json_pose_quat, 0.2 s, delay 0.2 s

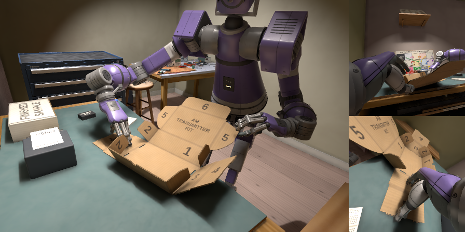R 498 -210 30, 1 -2 -100, 18 98 -2, 96, tips 15 -13 123, 21 106 124, 4 106 125, -12 107 121. L 290 163 107, 46 -74 -48, -66 8 -75, 42, tips 15 -18 125, 23 -75 125, 6 -75 126, -10 -40 66. Base. Camera 917 334 419, -74 -53 -41, -60 80 5
{"right": {"position": [0.498, -0.210, 0.030], "rotation": [0.003, 0.089, 0.996, -0.009], "gripper": 0.096, "thumb": [0.015, -0.013, 0.123], "index": [0.021, 0.106, 0.124], "middle": [0.004, 0.106, 0.125], "ring": [-0.012, 0.107, 0.121]}, "left": {"position": [0.290, 0.163, 0.107], "rotation": [0.003, -0.449, 0.734, -0.509], "gripper": 0.042, "thumb": [0.015, -0.018, 0.125], "index": [0.023, -0.075, 0.125], "middle": [0.006, -0.075, 0.126], "ring": [-0.010, -0.040, 0.066]}, "base": [0.000, 0.000, 0.000]}

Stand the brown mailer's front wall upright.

{"right": {"position": [0.498, -0.210, 0.022], "rotation": [-0.002, 0.088, 0.996, -0.025], "thumb": [0.016, -0.013, 0.123], "middle": [0.003, 0.110, 0.126], "ring": [-0.013, 0.107, 0.121]}, "left": {"position": [0.335, 0.192, 0.163], "rotation": [-0.027, -0.404, 0.822, -0.402], "thumb": [0.015, -0.019, 0.125]}}
